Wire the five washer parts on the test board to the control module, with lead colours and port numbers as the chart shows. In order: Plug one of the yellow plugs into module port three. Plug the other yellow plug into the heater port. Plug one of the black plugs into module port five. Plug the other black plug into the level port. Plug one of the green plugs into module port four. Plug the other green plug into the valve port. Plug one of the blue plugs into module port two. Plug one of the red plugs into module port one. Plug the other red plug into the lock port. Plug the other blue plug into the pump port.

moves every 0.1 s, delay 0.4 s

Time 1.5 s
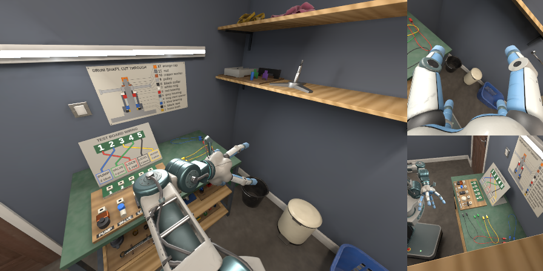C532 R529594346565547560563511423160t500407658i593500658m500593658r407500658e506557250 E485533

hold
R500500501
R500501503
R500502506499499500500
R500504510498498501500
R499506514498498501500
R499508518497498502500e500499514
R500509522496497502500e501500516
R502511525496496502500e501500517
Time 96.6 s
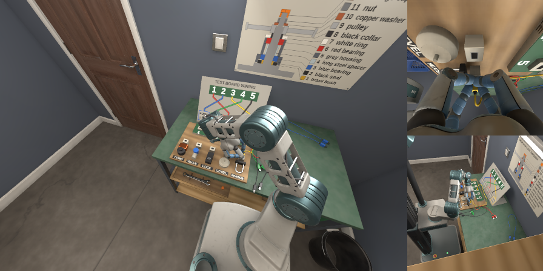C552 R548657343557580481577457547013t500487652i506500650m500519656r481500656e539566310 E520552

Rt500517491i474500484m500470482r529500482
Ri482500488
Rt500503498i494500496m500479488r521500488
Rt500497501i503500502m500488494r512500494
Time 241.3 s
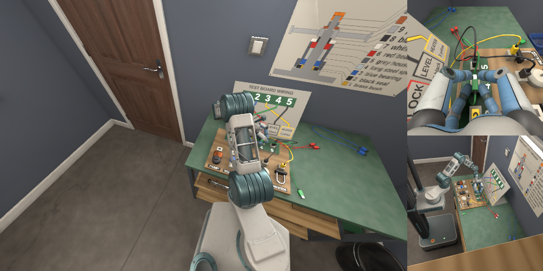C552 R585655367575560473436557448024t500479657i520500657m500522658r478500657e527573340 E520552

Rt500501500i499500500m500494498r506500498
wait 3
Ri499500500m500493497
hold
hold
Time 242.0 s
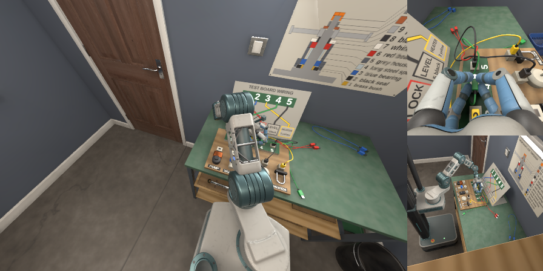C552 R585655367575560473436557448018t500483656i514500654m500520657r479500657e527573340 E520552

Rr507500497
hold
R500496500
R500490500
R500485500
R500482500
R500485500
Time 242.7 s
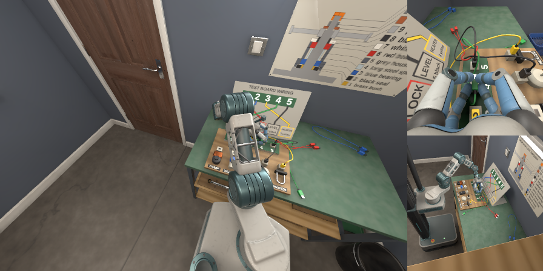C552 R585655367575560473436557448017t500483656i513500654m500520657r479500657e527573340 E520552

hold
hold
hold
R501494499502502499500
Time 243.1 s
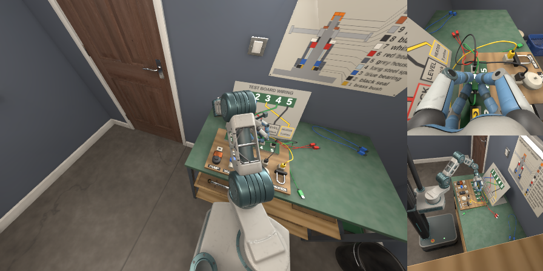C552 R585649367575560473436557448017t500483656i513500654m500520657r479500657e527570338 E520552

R500488499505504498500
R500490500510508498500
R500495500515512497500
R501498500519516495500
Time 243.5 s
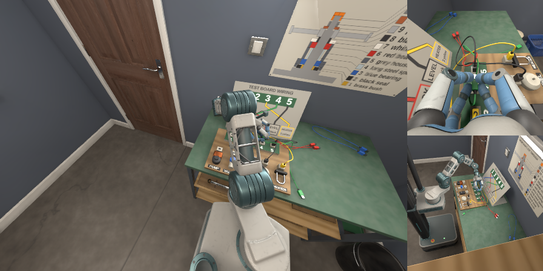C552 R585648367575560473436557449017t500483656i513500654m500520657r479500657e527570338 E520552

R500498500522518494500
R499497500524519494500
R500496500525520494500
R500496500525521494500
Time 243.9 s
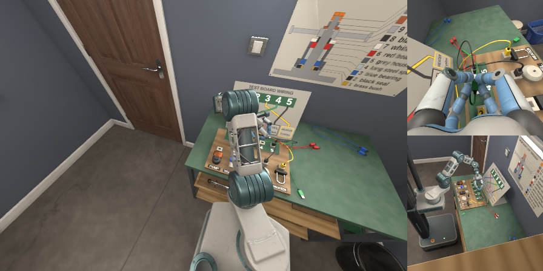C552 R585644366574562473433567469017t500483656i513500654m500520657r479500657e528568336 E520552

R500497501524522494500
R499497501524522495500e497499496
R499497500524522495500
R498497500524522494500
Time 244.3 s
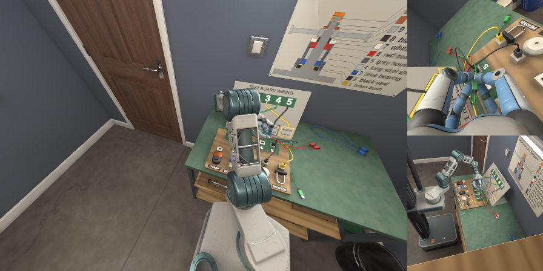C552 R585643367572565474437576515017t500483656i513500654m500520657r479500657e528566334 E520552

R499498501524522494500
R498499501523522495500
R497499501523523495500
R498500501523524495500
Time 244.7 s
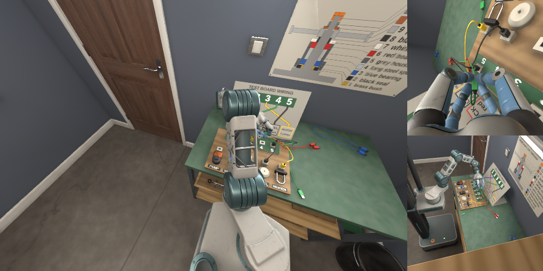C552 R585642367569568475456567560017t500483656i513500654m500520657r479500657e527565332 E520552

R498501501523524495500
R498501500522523495500
R498502500522523495500
R499502501522524496500
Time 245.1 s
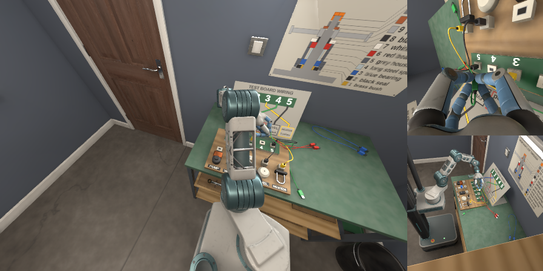C552 R584641367566571476486543589017t500483656i513500654m500520657r479500657e526564330 E520552

R500502501522525496500
R500502500522525495500
R500503500522524495500
R500503500521524496500
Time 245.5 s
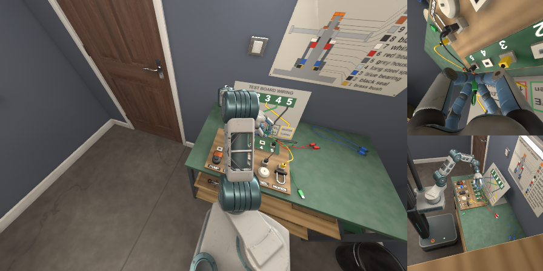C552 R583642368564574478522510597017t500483656i513500654m500520657r479500657e526564329 E520552

R500502499520524497500e498503496
R501502499517522497500
R500502500514518497500
R500505500510513498500
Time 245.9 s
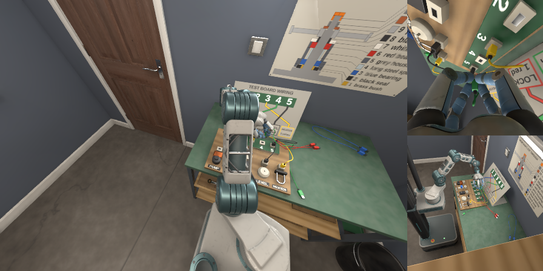C552 R583644368561577479555478580017t500483656i513500654m500520657r479500657e525564328 E520552

R500506500507508499500
R500504500504504499500
hold
hold
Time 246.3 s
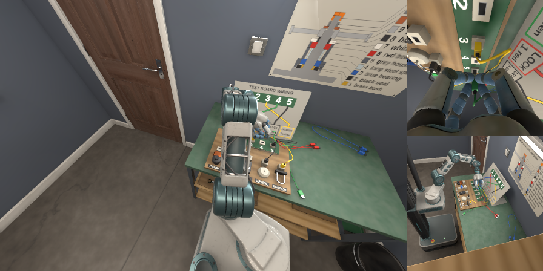C552 R583645368558579480574459553017t500484656i513500654m500520657r479500657e525565326 E520552

hold
hold
hold
R501508499500500502500
R501515499501500503500
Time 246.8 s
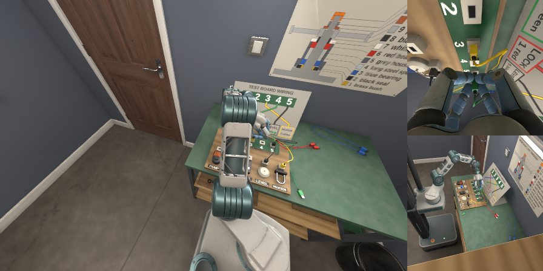C552 R583646368558579481577456547017t500483656i513500654m500520657r479500657e524566326 E520552

R501517500501500503500
R500515500
R500510500
R500506500
R500506499
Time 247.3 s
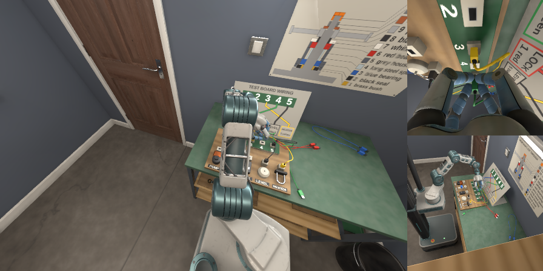C552 R583649368556581481578457546017t500484656i513500654m500520657r479500657e525566326 E520552

R500507500
R500505500
Rt500501500r507500498
hold
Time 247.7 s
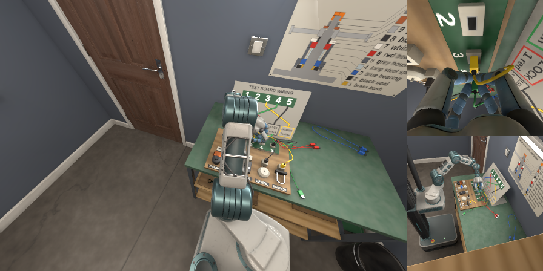C552 R583654368555582481578458546017t500484656i513500654m500520657r479500657e526567327 E520552

hold
R501500500502500506500t500505497i492500496m500486493r514500493
R501499500503500511500t500512493i482500490m500475487r525500486
R502499499504500513500t500516490i476500484m500468480r532500480
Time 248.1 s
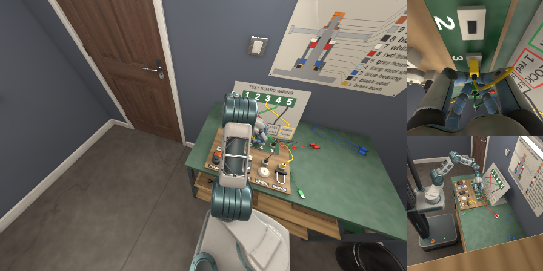C552 R583656368555581481578458546017t500484656i513500654m500520657r479500657e526568327 E520552

R501499499504500512500t500513492i480500486
R500499499503500510500i482500488m500470481
R500499500502500508500i483500488
Rt500507497i490500494m500477487r524500487
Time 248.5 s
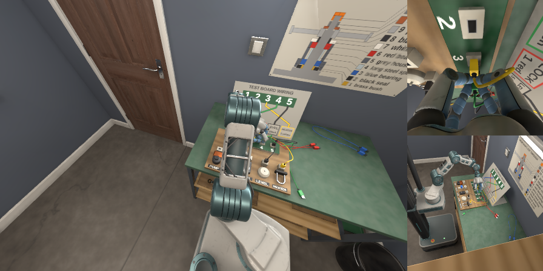C552 R583656368549586483581463545012t500488654i509500652m500518656r480500657e528566325 E520552

R499501500501500502500t500501500i498500499m500485493r515500493
Rt500494503i507500503m500494498r506500498
R499502500t500493503i509500504m500496499r504500499
R499504500i508500503r505500498
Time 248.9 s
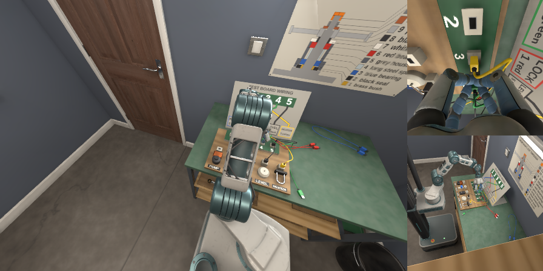C552 R583655368536592487586472544010t500489653i506500651m500518656r481500657e532562321 E520552

R500505500t500501499i500500499m500490495r510500495
R501506500t500511494i485500491m500478488r522500488
R501505500t500518489i474500483m500468480r533500480
R501504500t500515491m500469480r532500480
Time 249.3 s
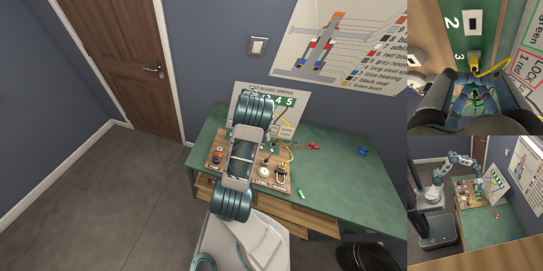C552 R583655368535593488586473543016t500484656i511500654m500519657r479500658e533562320 E520552

Rt500506497i490500494m500476487r524500487
Rt500500501i499500500m500485493r515500493
Rt500494503i508500504m500494498r506500498
Rt500493503i510500505m500497499r504500499
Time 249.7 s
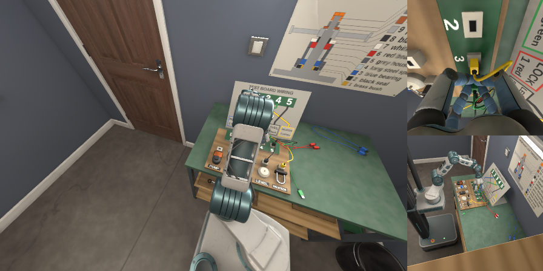C552 R582656368535593488586473543010t500489653i507500651m500518657r481500657e533562321 E520552

hold
Rt500505497i494500496m500484492r516500492
Rt500515492i480500487m500473484r527500484
Rt500518490i475500483m500468480r532500480
Rt500512493i482500487
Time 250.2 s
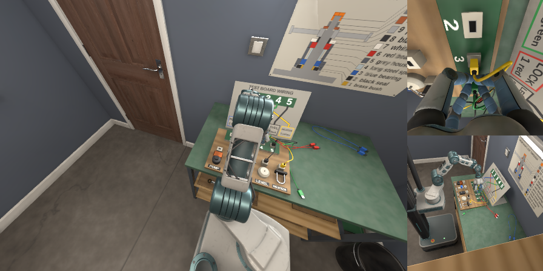C552 R582656368535593488586473543016t500484655i511500653m500519657r480500657e533562321 E520552

Rt500505497i492500495m500477487r523500487
Rt500499500i501500500m500486493r515500493
Rt500493503i509500504m500495498r505500498
Rt500492504i510500505m500497499r504500499
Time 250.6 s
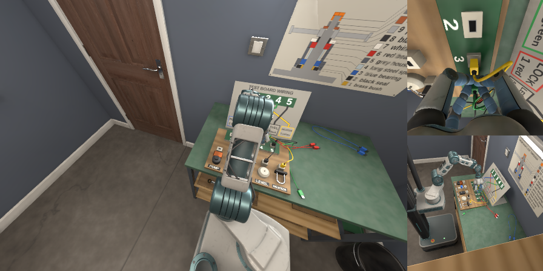C552 R582657368535593488586473543010t500489652i506500650m500518656r481500657e533562321 E520552

Rt500494503
Rt500506497i493500496m500483492r517500492
Rt500516491i479500486m500472483r529500483
Rt500518490i475500484m500468480r532500480
Rt500511494i483500490m500471482r530500482
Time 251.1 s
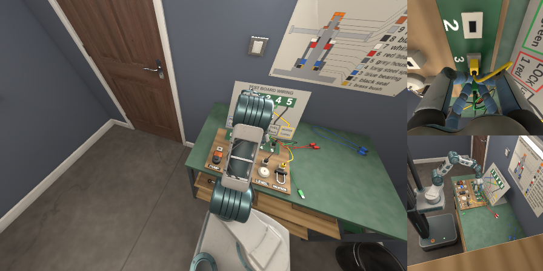C552 R582657368535593488586473543018t500482656i514500654m500519657r479500657e533562321 E520552

Rt500504499i494500497m500479489r522500489
Rt500497501i503500501m500488494r513500494
Rt500492504i511500505m500497499r504500499
hold
Rt500497502i505500503m500493498r507500497
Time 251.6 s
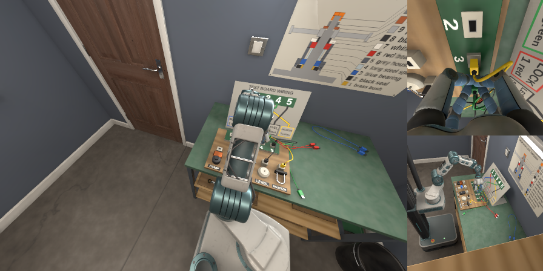C552 R582657368535593488586473543010t500488653i506500650m500518656r481500657e533563321 E520552

Rt500508496i489500494m500481490r520500490
Rt500517490i476500485m500470482r530500481
Rt500517490i476500484m500468480r532500480
Rt500510494i485500490m500471482r530500482
Rt500504498i495500496m500479488r521500488
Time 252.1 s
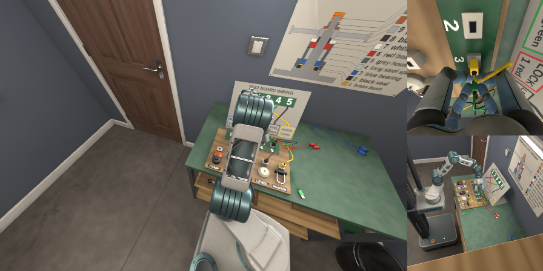C552 R582657368535593488586473543019t500481656i515500655m500519657r479500658e533562321 E520552

Rt500498501i503500501m500488494r513500494
Rt500492504i512500506m500497499r504500499
hold
Ri508500504
Rt500506497i492500496m500484492r516500492
Rt500515492i479500487m500473484r528500484
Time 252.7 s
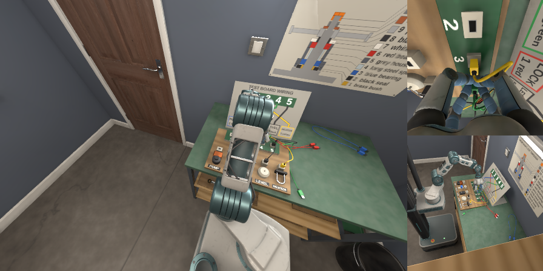C552 R582657368535593488586473543012t500487653i507500650m500518657r480500657e533563321 E520552

Rt500518490i474500483m500468480r532500480
Ri482500487
Rt500505497i492500495m500477487r524500486
Rt500499500i501500500m500485492r515500492
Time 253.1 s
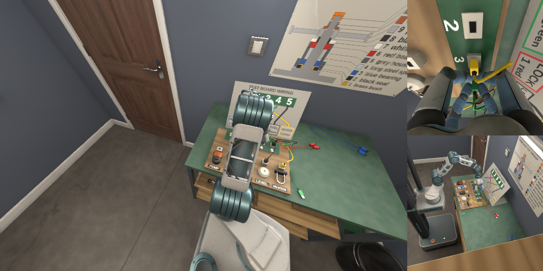C552 R582657368535593488586474543018t500482656i515500655m500519657r480500657e533563321 E520552

Rt500493504i509500505m500494498r506500498
Rt500492504i511500505m500497499r504500498
hold
Rt500506497i493500496m500483492r517500492
Rt500516491i478500487m500472483r529500483
Rt500518490i474500484m500468480r532500480
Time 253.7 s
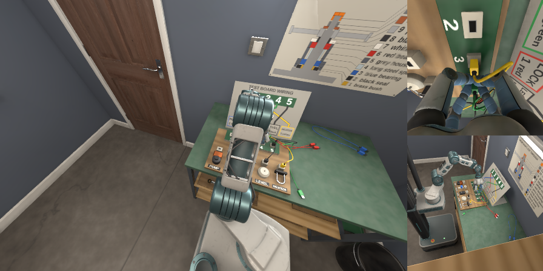C552 R582657368535593488586474543013t500486654i509500651m500518657r480500657e533563321 E520552

Rt500511494i484500490m500471482r530500482
Rt500504498i494500496m500479488r522500488
Rt500498501i503500501m500488494r513500494
Rt500492504i511500506m500497499r504500499
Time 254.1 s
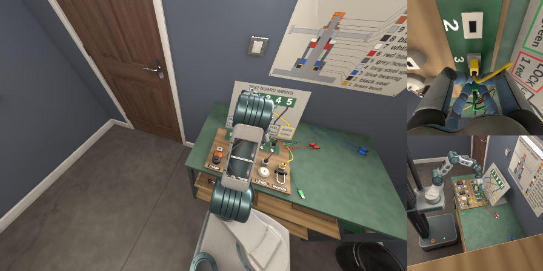C552 R582657368535593488586474543012t500487653i509500651m500518657r480500657e533563321 E520552

Ri510500505
hold
Rt500505498i494500497m500485493r515500493
Rt500514492i480500488m500474485r527500485
Rt500518489i474500483m500468479r532500479
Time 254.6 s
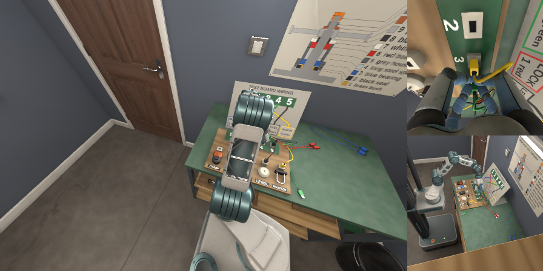C552 R582657368535593488586474543016t500484655i511500653m500519657r480500657e533563321 E520552

Rt500513492i481500487m500469480
Rt500506497i491500494m500476486r525500486
Rt500500501i499500500m500484492r516500492
Rt500494503i508500504m500493497r507500497
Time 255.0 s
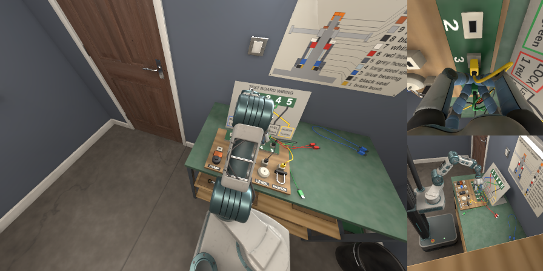C552 R582657368535593488586474543011t500488653i507500651m500518657r481500657e533563321 E520552

Rt500492504i511500505m500497499r504500499
Rr504500498
Rt500504498i496500498m500486493r515500493
Rt500514492i481500489m500474485r527500485
Rt500519489i474500483m500468479r532500479
Rt500513492i481500487m500469480r532500480
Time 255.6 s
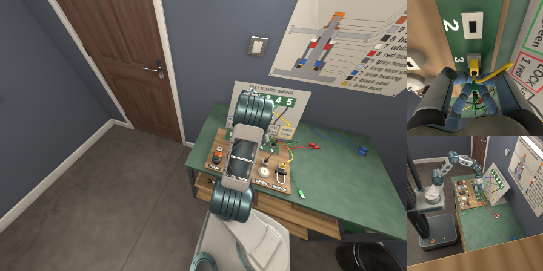C552 R582657368535593488586474544018t500482656i513500654m500519657r479500658e533563321 E520552

Rt500506497i491500494m500476486r525500486
Rt500500501i499500500m500484492r516500492
Rt500494503i508500504m500493497r507500497
Rt500492504i511500505m500497499r504500499
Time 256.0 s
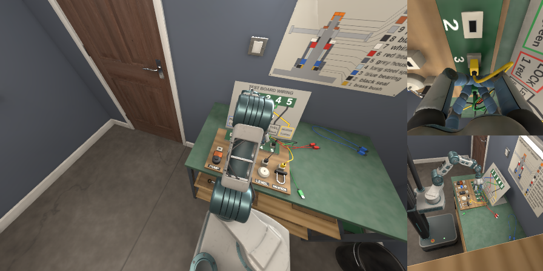C552 R582657368535593488586474543011t500488652i506500650m500518656r481500657e533563321 E520552

hold
Rt500503498i496500498m500486493r515500493
Rt500514492i481500489m500474485r527500485
Rt500519489i474500483m500468480r532500479
Rt500513492i481500487
Rt500507496i489500493m500474485r526500484
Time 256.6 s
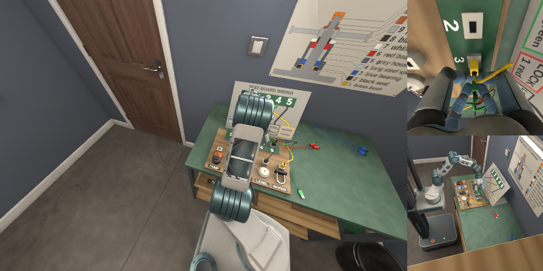C552 R582657368535593488586474544020t500481657i516500655m500519657r479500658e533563321 E520552

R500501500t500501500i498500499m500483491r518500491
Rt500495503i507500503m500491496r509500496
Rt500492504i511500505m500497499r504500499
Rr504500498
Rt500501499i499500499m500488494r512500494
Rt500512494i484500491m500476487r524500487
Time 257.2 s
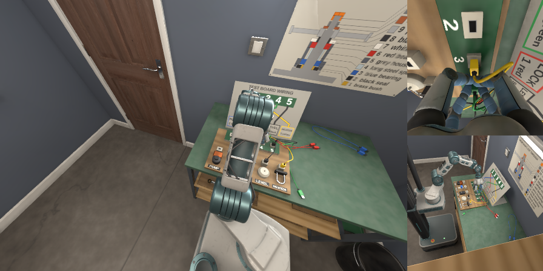C552 R582657368535593488586474543012t500487653i507500651m500518657r481500657e533563321 E520552

Rt500519490i474500484m500468480r532500480
Ri479500487
Rt500508495i489500493m500474484r527500484
Rt500501499i498500499m500483491r518500491
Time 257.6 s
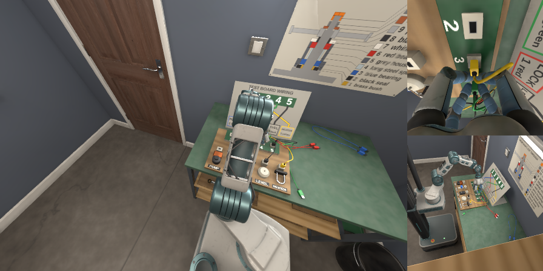C552 R582657368535593488586474544017t500483655i513500653m500519657r480500657e533563321 E520552

Rt500495502i507500503m500492496r509500496
Rt500492504i512500506m500497499r504500499
Rr504500498
Rt500502500i499500500m500488495r512500495
Rt500513494i483500490m500476487r524500487
Rt500519489i474500482m500468479r533500479
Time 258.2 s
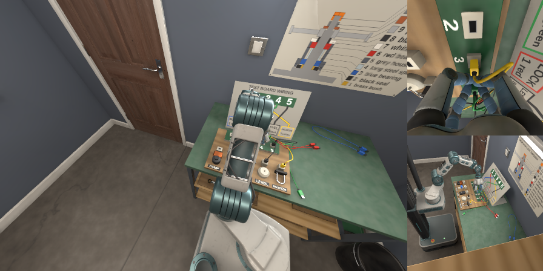C552 R582657368535593488586474543014t500485654i508500651m500519657r480500657e533563321 E520552

Rt500514491i479500486m500469480r532500480
Rt500507495i489500492m500474484r527500484
Rt500501500i498500499m500483491r518500491
Rt500495503i507500504m500491497r509500496
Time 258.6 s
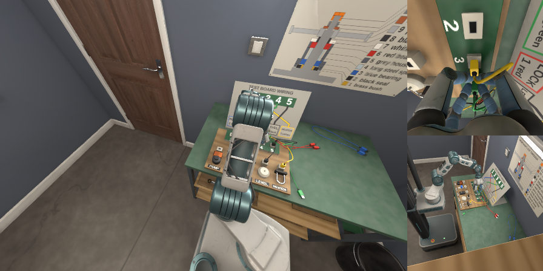C552 R582657368535593488586474543011t500488653i508500651m500518657r480500657e533563321 E520552

Rt500492504i511500506m500497499r504500499
Rr504500498
Rt500501499i499500499m500488494r512500494
Rt500512493i484500490m500476486r524500486
Rt500519489i474500482m500468479r533500479
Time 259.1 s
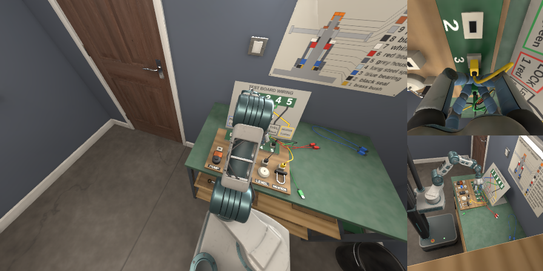C552 R582657368535593488586474543014t500485654i509500652m500519657r480500657e533563321 E520552

Rt500515492i479500486m500469480r532500480
Rt500508496i488500493m500473484r527500484
R501501500500500501500t500502499i497500498m500482490r519500490
R503501499501500504500t500496502i506500503m500491496r510500496
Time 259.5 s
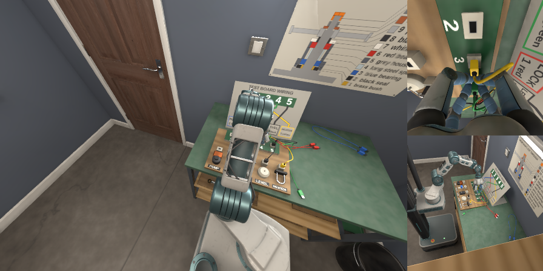C552 R582657368535593488586474543012t500488653i508500651m500518657r480500657e533563321 E520552

R504502499501500506500t500492504i511500505m500497499r504500499
R504503499501500505500
R502505499t500499500i502500501m500491496r510500495
Rt500511495i486500493m500479489r522500489
R502506499t500519489i474500483m500469480r532500479
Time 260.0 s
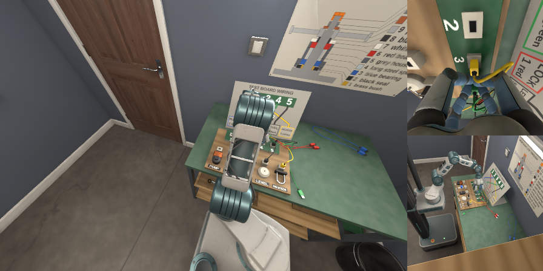C552 R583657368533594488587475543012t500487653i507500651m500518657r480500657e534562321 E520552

Rt500516491i478500485r532500480
Rt500509495i487500491m500473484r528500483
Rt500502499i496500498m500481491r520500490
Rt500496502i505500502m500490496r511500495
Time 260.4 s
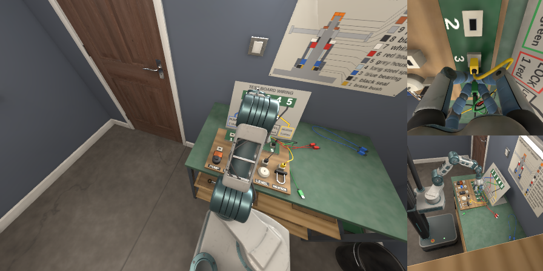C552 R583657368529595489588478543015t500484655i512500653m500518656r480500657e536562320 E520552

Rt500492504i511500506m500497500r504500499
Rt500493503i510500505
Rt500500499i501500501m500490496r511500496
Rt500511494i485500491m500478488r523500488
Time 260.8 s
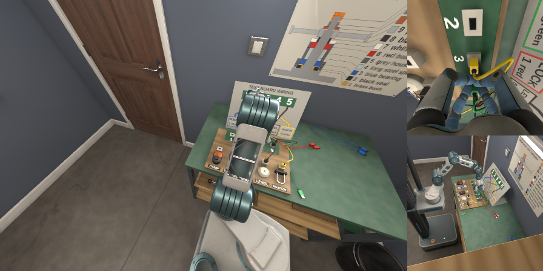C552 R583658368529595490588478543011t500488653i506500650m500518656r481500657e536562320 E520552

R501504499t500519490i474500483m500468480r532500480
Rt500515492i478500485m500469480
Rt500509495i487500491m500473483r528500483
Rt500502499i496500497m500481490r520500490
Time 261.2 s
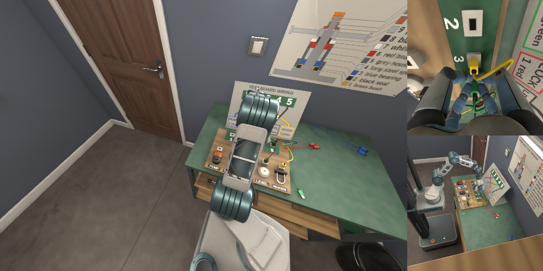C552 R583658368529595490587478543017t500483655i514500654m500519657r480500657e536562320 E520552

Rt500496502i504500502m500490495r511500495
Rt500492504i511500505m500497499r504500499
hold
Rt500497502i506500503m500495498r506500498
Rt500508496i490500494m500482491r518500491
Rt500517491i477500486m500471483r529500483
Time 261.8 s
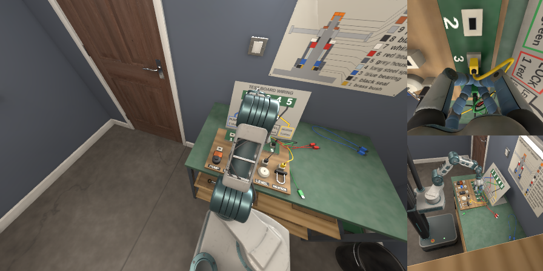C552 R583658368529595489588478543012t500487653i507500651m500518657r480500657e536562320 E520552

Rt500517490i475500484m500469480r532500480
Rt500509495i485500491m500472484r528500484
Rt500503499i495500498m500481490r520500490
Rt500496501i504500502m500490495r511500495
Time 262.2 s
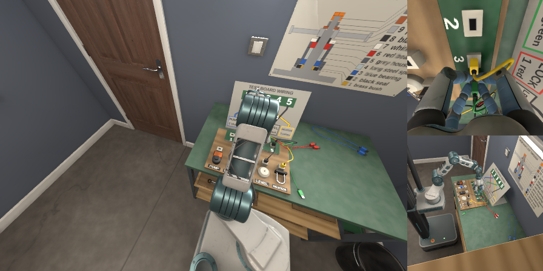C552 R583658368529595489588478543014t500485654i511500652m500518657r480500657e536562320 E520552

Rt500492504i511500505m500497499r504500499
Rt500493503
Rt500499500i502500501m500491496r510500496
Rt500510495i486500493m500479489r522500489
Rt500519489i474500483m500468480r532500480
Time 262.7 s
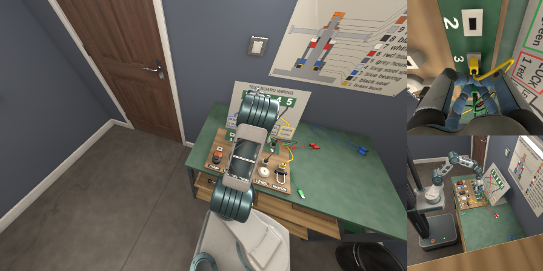C552 R583658368529595489588478543013t500486654i508500651m500518657r480500657e536562320 E520552

Rt500516491i478500485
Rt500509495i487500491m500473483r528500483
Rt500503499i496500498m500481490r520500490
Rt500496502i505500502m500490495r511500495
